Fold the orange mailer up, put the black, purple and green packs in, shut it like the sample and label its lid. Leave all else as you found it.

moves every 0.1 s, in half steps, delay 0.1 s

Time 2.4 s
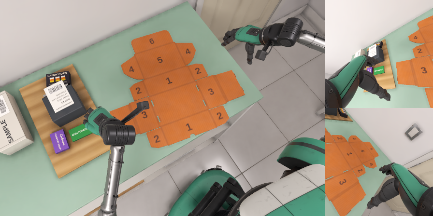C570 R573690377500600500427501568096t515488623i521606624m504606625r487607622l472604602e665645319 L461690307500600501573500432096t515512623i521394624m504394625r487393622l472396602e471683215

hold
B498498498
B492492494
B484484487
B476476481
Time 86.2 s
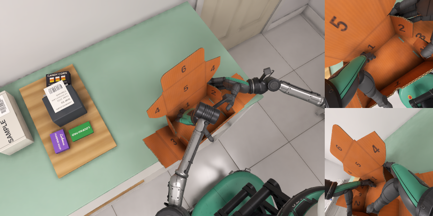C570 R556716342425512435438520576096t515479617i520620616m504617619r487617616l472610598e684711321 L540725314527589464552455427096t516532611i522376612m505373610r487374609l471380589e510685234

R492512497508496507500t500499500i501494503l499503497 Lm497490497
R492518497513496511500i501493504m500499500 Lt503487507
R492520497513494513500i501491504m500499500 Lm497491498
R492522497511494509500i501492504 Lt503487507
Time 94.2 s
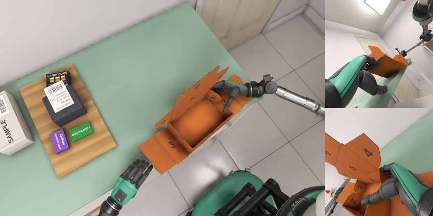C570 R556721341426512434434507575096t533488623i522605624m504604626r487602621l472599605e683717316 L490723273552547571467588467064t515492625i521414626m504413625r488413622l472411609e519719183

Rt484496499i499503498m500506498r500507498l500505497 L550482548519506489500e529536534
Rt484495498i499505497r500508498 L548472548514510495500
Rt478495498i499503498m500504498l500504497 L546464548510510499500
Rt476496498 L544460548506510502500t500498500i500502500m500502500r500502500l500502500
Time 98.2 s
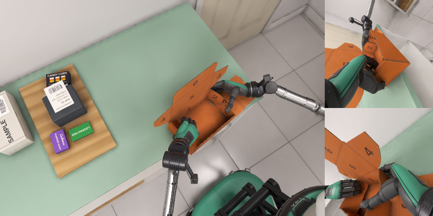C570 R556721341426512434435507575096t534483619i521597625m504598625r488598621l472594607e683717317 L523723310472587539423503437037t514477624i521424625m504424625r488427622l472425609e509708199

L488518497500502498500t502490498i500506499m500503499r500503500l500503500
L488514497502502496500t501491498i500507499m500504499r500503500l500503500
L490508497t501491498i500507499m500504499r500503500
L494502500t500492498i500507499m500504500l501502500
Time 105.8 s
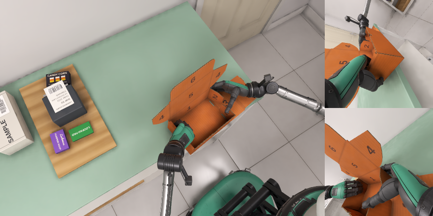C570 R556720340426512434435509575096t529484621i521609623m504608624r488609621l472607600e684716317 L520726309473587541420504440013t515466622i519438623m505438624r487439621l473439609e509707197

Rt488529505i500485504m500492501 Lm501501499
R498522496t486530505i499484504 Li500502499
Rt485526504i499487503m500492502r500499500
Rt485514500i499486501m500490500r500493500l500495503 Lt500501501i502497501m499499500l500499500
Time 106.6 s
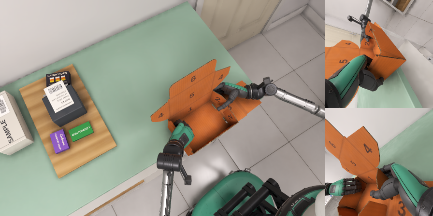C570 R556723339426512434434505575078t516504626i521596626m504597625r487598622l472598606e683719315 L519726309473587540420503440008t515462621i521439624m504439624r487438621l473438609e509707197

Rt499487496i500506498r500505500l500504498 Lt500499501i500500501m500502500r500501500
Rt500499500 Lt500501501i500498501
Rt501505502i500498501r500502500 Lt500502501
R500498498 Lt500502501m500502500
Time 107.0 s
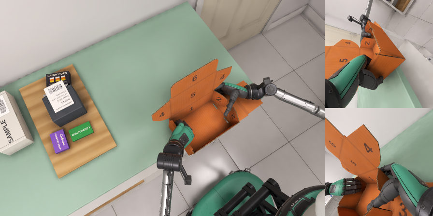C570 R556723339426512434434505575096t514485622i521603625m504605625r487606622l472604603e683719315 L519726309473587540420503440009t515463623i520439624m504440625r487439622l473438609e509707197

R502496498 L502500502504500500500t500502501
R502494498 Lt500502501i501499501
Ri500501500 Lm500501500
L500500502
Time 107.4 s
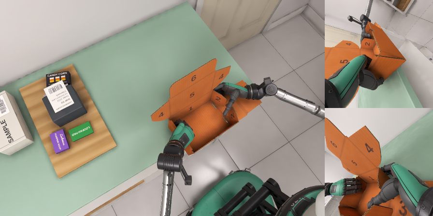C570 R557722339426512434434505575096t515488623i521604625m504605625r488606622l472604603e684718315 L520726309473587542420504440013t515467624i521438625m504440625r487439621l473439609e509707197

hold
L500500500t500500499i500499500
L500500500
hold
R500500498 Lt500500501
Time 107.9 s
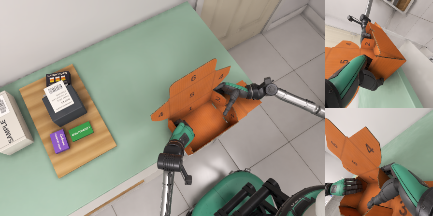C570 R556722339426512434434505575096t515488623i521604625m504605625r488606622l472604603e684718315 L520726310473587542420504440015t515468624i521436625m504439626r487439621l473439609e509707197

hold
L500500500502498500500
R502500500 Lt500499500
L500500500500500500500
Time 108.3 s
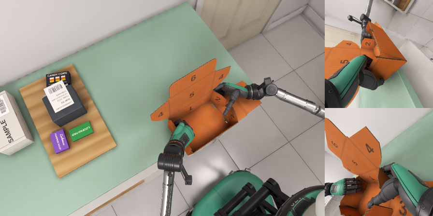C570 R557722339426512434434505575096t515488623i521604625m504605625r488606622l472604603e684718315 L520726310473586543421505439016t514469625i521436625m504439626r487439621l473439609e509707196

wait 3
Lm500501500
R500498498
R502496496 L500500498
R504496494
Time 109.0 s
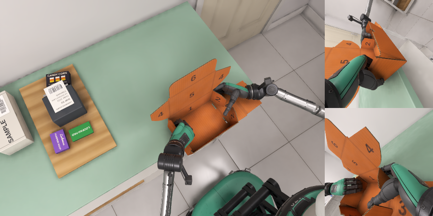C570 R557722339426512434434505575096t515488623i521604625m504605625r488606622l472604603e684718315 L520726310473586542420505440016t514469625i521436625m504439626r487439621l473439609e509707197

R504496496
hold
hold
hold
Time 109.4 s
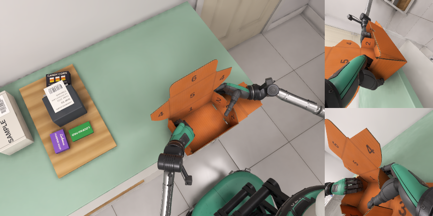C570 R557722338426512434434505575096t515488623i521604625m504605625r488606622l472604603e685718315 L520726309473586542420505440016t514469625i521436625m504439626r487439621l473439609e509707197

R500490498492504493500 L498500500500506500500t501497499i500501500m500501499
R500482496487506487500 L498498500500510500500t501490497i499504499m500503499
R500476496485506485500 L496498500500514500500t502483494i499508498m500504498r500502500
R500478496483506485500 L496498500500514500500t502480493i499509497m500506498l500501500
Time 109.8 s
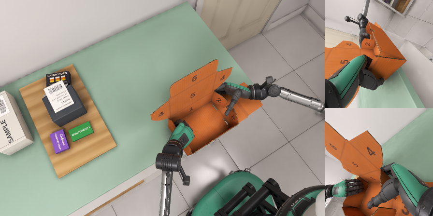C570 R557719338425513436437515576096t515488623i521604625m504605625r488606622l472604603e688711319 L519726309476586544417505445009t515464623i521440625m504440625r487439621l473439609e509707197

R500478496483506485500 Lt501485494m500506497r501503499
R506478500487508483500 L500498500i500506497m500507497r501504499
R531482518495508484500 Lt501487495i500506498l500501500
R559484539507508485500t500497499i500505498m500504499r500503499l500503498 Lr500503499
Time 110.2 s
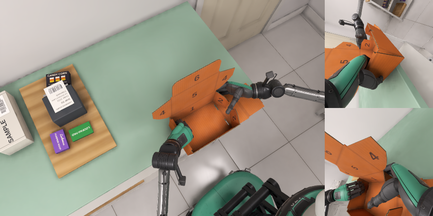C570 R559715339423516439444529578096t515488623i521604625m504605625r488606622l472604603e692700324 L519726310477586545415504448005t515461622i521442624m504441625r488441621l473439609e509707198

R579484546519506487500t500491495i500512493m500509495r500509495l501505496 Lm501506498
R583482541527504490500t500487493i500516491m500514491r500512493l500510492 L500498502500500500500l500501500
R572482526529504494500t500484490i500516489m500517488r500513491l499513489 L493500510500504500500
R556484508530504498500t498484487i500516487m500516488r500514490l497514487 L488500519500508500500
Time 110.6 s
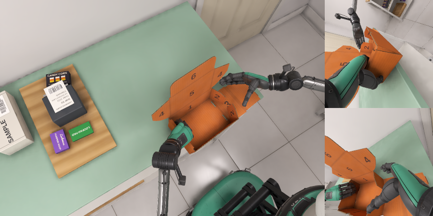C570 R576712347422531446450519584096t515476617i521618617m504619617r487618615l472613595e704687321 L519726310478586545414504449004t516461622i521441624m504442625r488442621l473441609e509707199

R539488495530504502500t500488490i500511490m500512491l497511490 L486500525500510500500
R527492488528504502500t500493493r500509493l498507492 L486498525500510500500i500507498m500507497l500501500
R515498485522502502500 L488498519500508500500
R505504486518502503500r500503497 L491498515500506500500
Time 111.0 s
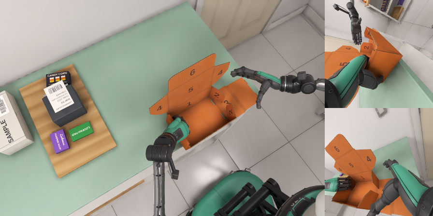C570 R582711346420540455452502588096t515464606i521629607m504630608r487630606l469624584e710674318 L516726315481587546411504455004t516461622i521441624m504442625r488442621l473441609e509707205

R497508486514502503500 L493500513500504500500
R487512481508500503500l500500501 L495498510
R475518480 Lt500486495m501507497r500501500l500501500
R471520482l500501500e484556505
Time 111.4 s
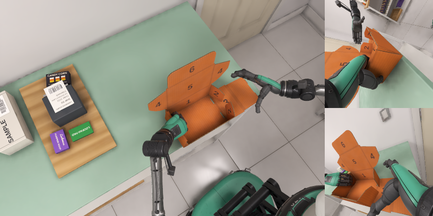C570 R580713343420542457451495587096t515464606i521629607m504631608r487631605l469625584e709678319 L515725317482587546410504457004t516461622i521441625m504442625r488442621l473442609e509706208

R473522486e484558501 L500500498
R473520486e484556499
R481514490e486542499
R492506497l500501499e494518500
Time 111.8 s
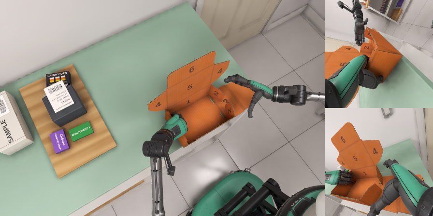C570 R574717340419542458452495588096t515464606i521629607m504631608r487631605l470624584e706689319 L515726317482587546410504456004t516461623i521441625m505442625r487442621l473442609e509706207

Re498504500
hold
Lt499486494m500508496l500501500
R500500500 Lt499484494i499508497m500509496
R494510504500496500500 Lt500481492i499510496m500510495r500502500
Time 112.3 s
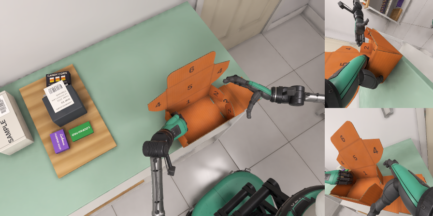C570 R574718340419542458452496588096t515464606i521629607m504631608r487631605l469625583e706689318 L515726317482587546410504456004t516461623i521441625m505442625r487442621l472442609e509706207

R483520513500490498500 Ll500502500
R477522518502488500500 Lt500480491
R469518512 Lm500510495r500503499
R466516497 Ll501502499
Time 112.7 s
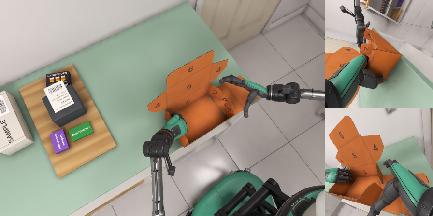C570 R570721342422542453447495585096t515464606i521629607m504631608r487631605l469625583e701690323 L515726317482587546410504456004t515460623i520441624m504442625r487443622l472443610e509706207

R469510490
R475506488 Lt499486495i500508498m501508497r500501500l500501500
R477504488 Lt500496499i500502499m501502499l500499500
R479506488 Lt500501500i500499500m500499500r500499500
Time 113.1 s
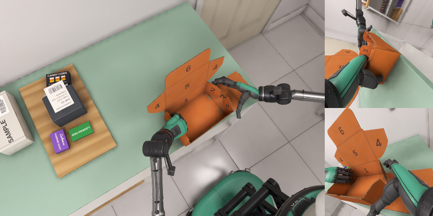C570 R564724340422542453447495584096t515464606i521629607m504631608r487631605l469625583e696697323 L515726317482587546410504456004t516460623i520440625m504442625r487443622l472444609e509706207

R481504488 Lt500501500m500498500r500498500l500498500
R483506489 Lt499502500i500498500m500498500r500497500l500497500
R489504491 Lm500498500r500497500
Ri500499501 Lt499500499l500498500
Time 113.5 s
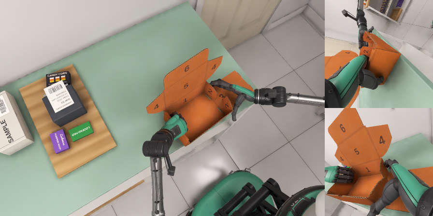C570 R560725338422542454447495585096t515464606i521631606m504631608r487631605l469625583e693702322 L515726317482587546410504456011t516464623i520437625m504440625r487441622l472442609e509706207

Ri500499502
Rt500503503i500496504m500496503r500497503l501497504 Li500501499
Rt500509508i500490509m500495505r500495504l501496505 Lt499497499
Rt500510508i500493505m500495504r500495504l501496505
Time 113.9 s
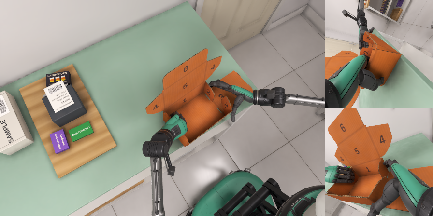C570 R560725338422542454447495585096t515465607i521630607m504629610r487629606l470624585e693702322 L515726317482587546410504456013t516466623i520437625m504439625r487440621l472440609e509706207

Rt500503503i500492506m500495504r500495504l501495505 Lt499495499i500502500
Ri500494504m500494504r500496504l501496505 Lt498495498
Rt500500499i500495503m500499500r500494505l501495505 Lt498494498
Rt500503501i500494503m500499500r500497502l501499501
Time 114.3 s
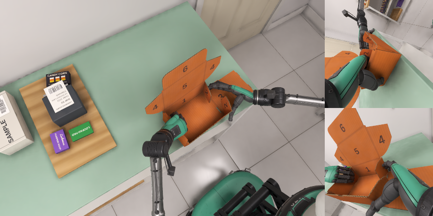C570 R560725338422542454447495585096t515470612i520622614m504622615r488623612l471617592e693702322 L515726317482587546410504456013t516465623i520437625m504439625r487440621l472440609e509706207

Rt500505503i500494503m500499500 Lt499494498i500502499
Rt500505504l500501499
Rt500504503i500496502m500498501 Lt499494498i500502499
Rt500504502i501496502m500498501
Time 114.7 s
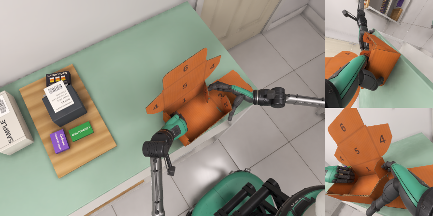C570 R560725338422542454447495585096t515475616i520618616m504621615r488621612l472617593e693702322 L515726317482587546410504456011t515464622i520437624m504439625r487440621l472440609e509706207

Rt500506503i501496503m500497502
Rt500507503i501496502m500496502 Li500503500
Rt500495498i501505498m500501501 Lt499495499
R500498500t500493496i500507496 L500500502
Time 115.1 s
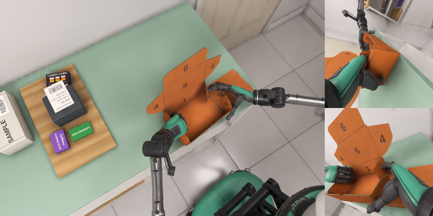C570 R560725338422542454447495585096t515482619i521614618m504618617r488621612l472616593e693702322 L515726317482587547410504456010t515463622i520437625m504439625r487440621l472440609e509706207

R500498500500498500500i500508496
Rt500497498 Li500502499
hold
Ri501500500
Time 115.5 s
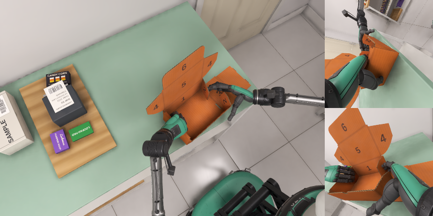C570 R560725338423542453446495584096t515474615i521622614m504620617r488621612l472616593e693702322 L515726317482587547410505456009t515462622i520438625m504439625r487440621l472440609e509706208

Lt499504501i501499500m500503500r500503500l500503500
Ri501499501 Lt500506502i501498501m500505500r500505500l500505500
Ri501498501 Lm500505500
Lt500501500m500500499r500501500l501500500
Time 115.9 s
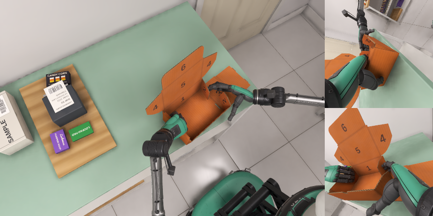C570 R560725338423542453446495584096t515474615i521622614m504620617r488621612l472616593e693702322 L515726317482587547410504456014t515467624i521436625m504441626r487443622l472444609e509706208

Ri500498501 Lt500488497i500505499m500501499l500497500
Ri500498501 Lt502478492i500510497m500503498
Lt502474490i500512496m500506497
Ri500498501 L500498500t502481492m500507497
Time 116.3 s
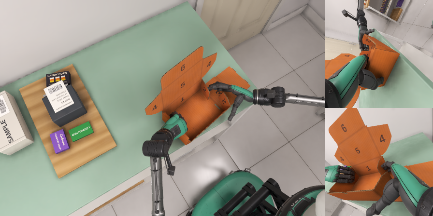C570 R560725338422542453446495584096t515474615i521621615m504620617r488621612l472616593e693702322 L515726317482587546410504456005t516460622i521439625m504442625r487443622l472442609e509706208

Ri500498501 Lt502483493i499511496m501508497r500501500l500501500
hold
Lt502482492i499511496r500502500
R504498502t500496498i500502498m500503497r500503498l499504496
R521498518t500491493i500509492m500509492r500509493l498507493
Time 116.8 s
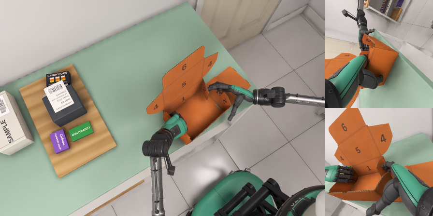C570 R560725338422542453446495584096t515474615i521619615m504620617r488621612l472616593e693701322 L515726317482587546410504456004t516460622i521440624m504443625r487444622l472443609e509706208

R535500535500498498500t500491492i500512489m500510491r500509493
R535504543502494494500i500509492m500507494r500507494l499505495
R519504542505490490500t500498497i500503498l499504496e499484508
R497506536507482487500
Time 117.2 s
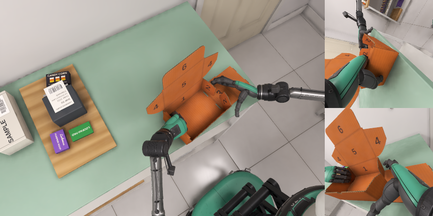C570 R566725345425545452444496583096t515464607i521630606m504630608r487630605l470623586e696693325 L515726317482587546410504456004t516460622i521439624m505443625r487445622l472443609e509706208

R483508533507476483500
R480506531507476483500
R482504525507480485500
R489502513505488492500
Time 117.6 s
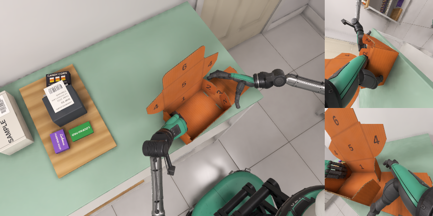C570 R564727351439555443431499573096t515464606i521630607m504630608r487631604l470624585e687698328 L515726317482587546410504456004t516460622i521439624m505443625r487445622l472443609e509706208

hold
hold
R502498500 Lt501482493m500508497r501502499l501501500
hold
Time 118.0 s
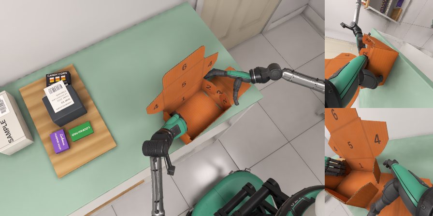C570 R563728352442557442429500570096t515464606i521630607m504630608r487631604l470624585e685699328 L515726317482587546410504456004t516460622i521439624m505443625r487445622l472443609e509706208

Lr501504498
R494500496
R485502487
R479502482
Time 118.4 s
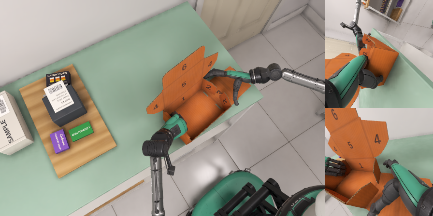C570 R561728351442557442429500570096t515464606i521630607m504630608r487631604l470624585e685699328 L515726317482587546410504456004t516460623i521440624m504443625r488445621l473444609e509706208

R479502482
R481500484
R483500485
R487500487500504498500
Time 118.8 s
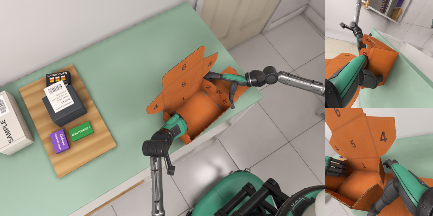C570 R558728348442557442429500570096t515464606i521630607m504630608r487631604l470624585e682700329 L515726317482587546410504456004t516460623i521440624m504443625r488445621l473444609e509706208

R491500487500508498500
R493498489500510500500
R495500490500510500500
R493500489500510500500 Lt501481492i500510497m500508496r500502499
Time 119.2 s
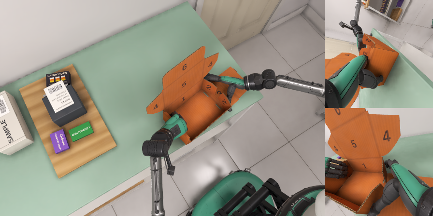C570 R556728346439558445433500575096t514463605i521630607m504630608r487631604l470624585e683699329 L515726317482587546410504456004t515460623i521440624m504443625r488446621l473444609e509706208

R493500489500510500500t501500501
R493500491500508502500
R494500494t503501501 Lt502479490i499508497
Rt503505506i500495505m500495505r500495505l501497503 Lt501489496i500504499m501503499r500501500
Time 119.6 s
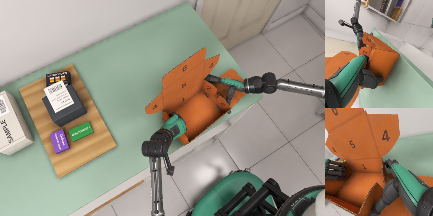C570 R555728345437557448436500577096t512463605i521630607m504630608r487631604l470624585e683699329 L514726317481587546410504456004t515462623i521441624m503444625r487446621l473444609e509706208

Rt503505504i500498502m500499501 Lt500499500i500499500m500499500r500499500
Rt503511508i500494503m500497501 Lt501500500i500498500l500499500
Rt503518511i500491504m500496500r500496503l500500501 Lt500500499i500497500m500497500r500497500l500498500
Rt502519512i500491505m500495502 Lt501498499i500497500m500497500r500497500l500497500
